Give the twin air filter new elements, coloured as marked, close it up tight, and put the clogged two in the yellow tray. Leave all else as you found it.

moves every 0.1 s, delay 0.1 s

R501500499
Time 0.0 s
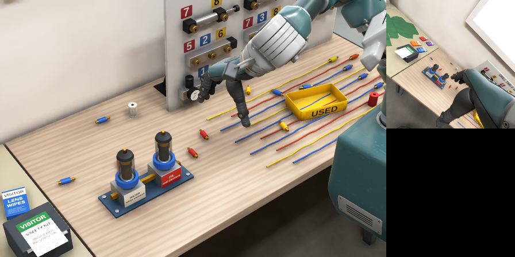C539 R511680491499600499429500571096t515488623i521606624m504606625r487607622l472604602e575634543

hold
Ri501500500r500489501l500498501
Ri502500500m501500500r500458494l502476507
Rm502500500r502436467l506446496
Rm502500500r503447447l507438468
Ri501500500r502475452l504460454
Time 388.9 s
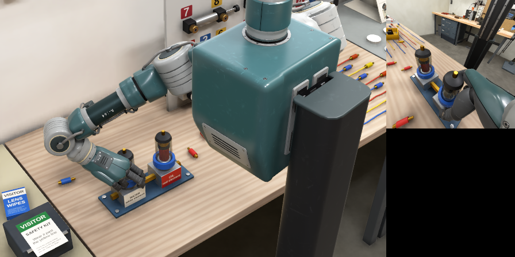C539 R453761526520589540589500455072t515503624i524590626m506590625r490540565l478539559e489684533

R506500498500445500500e522519513
R506500500500445500500e525516519
R504499501501445500500e517498526
R504499502501445500500e504474532
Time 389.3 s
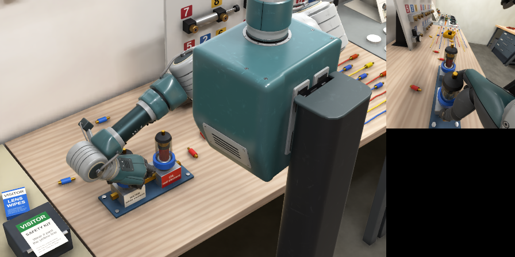C539 R454761526481589541591500541072t515503624i524590626m506590625r490540566l479539560e497691539

R504500502500447500500e500464533
R505500502499456499500
R504500501499468499500e508484520
R501499500500483500500e507494511
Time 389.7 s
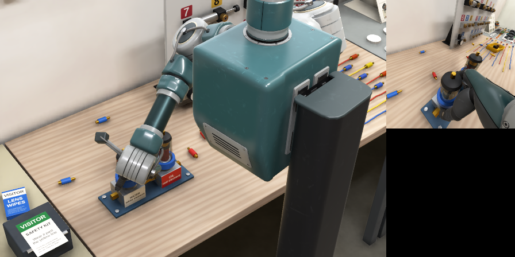C539 R454761527459589520544500590072t515503624i524590626m506590625r490540566l479539560e499680551

R500500499500494500500
hold
hold
Rt500503500i500499500m500497500
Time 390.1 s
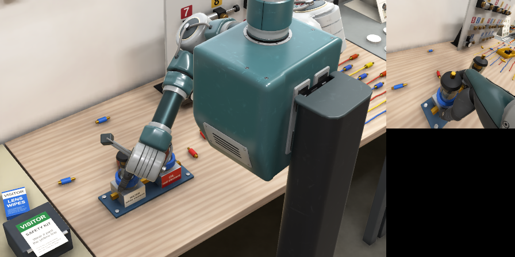C539 R454761527458589515535500594072t515503624i524590626m506590625r490540566l479539560e501678554

Rt500508500i500493500m500492500
Rt500512500i500490500m500488500
R500499499500502500500t500511500i500490500m500489500
R499499498501511500500t500499500i500496500m500495500
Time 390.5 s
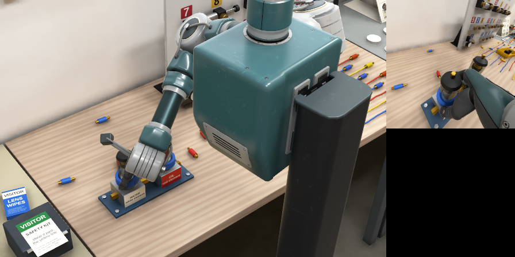C539 R454761526458589515535501594056t515511624i524583626m506581626r490540566l479539560e501678554

R499500497501523500500m500500499
R497500496501537500500t502516498i499493499m500492498r500500498l500500499
R495500495500548501500t503534493i498484497m500484495r500500497l500500497
R495499495500555501500t505546486i498477495m500477493e496529466
